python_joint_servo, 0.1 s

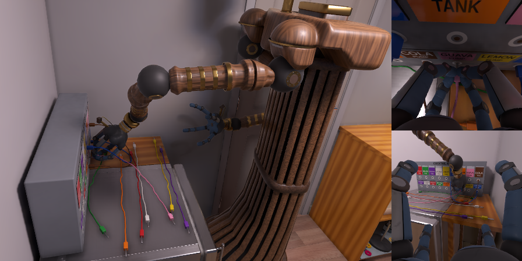R joints 5 -59 10 125 134 -52 3, 318 -182 155, 88 45 17, 44 -59 -68, 195, tips 0 -110 179, 109 0 179, 0 109 179, -109 0 179. L joints 10 87 -128 91 38 -69 -103, 796 23 66, 67 18 -72, 67 -56 49, 7, tips 0 12 173, 11 0 173, 4 -15 175, -17 5 175. Torso joints 445. Base. Camera 486 1170 810, -11 -88 -45, -99 7 10
right.servo_j([0.084, -1.033, 0.170, 2.187, 2.344, -0.904, 0.055])
right.gripper.move(0.195)
right.move_thumb(0.000, -0.110, 0.179)
right.move_index(0.109, 0.000, 0.179)
right.move_middle(0.000, 0.109, 0.179)
right.move_ring(-0.109, 0.000, 0.179)
left.servo_j([0.183, 1.523, -2.234, 1.590, 0.657, -1.198, -1.790])
left.gripper.move(0.007)
left.move_thumb(0.000, 0.012, 0.173)
left.move_index(0.011, 0.000, 0.173)
left.move_middle(0.004, -0.015, 0.175)
left.move_ring(-0.017, 0.005, 0.175)
torso.move(0.445)
base.move(0.000, 0.000, 0.000)

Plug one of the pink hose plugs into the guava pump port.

right.servo_j([0.084, -1.031, 0.169, 2.184, 2.344, -0.904, 0.055])
left.servo_j([0.202, 1.492, -2.201, 1.574, 0.633, -1.207, -1.827])
left.gripper.move(0.000)
left.move_thumb(0.000, 0.007, 0.170)
left.move_index(-0.001, 0.000, 0.166)
left.move_middle(0.000, 0.002, 0.165)
left.move_ring(0.000, 0.000, 0.165)
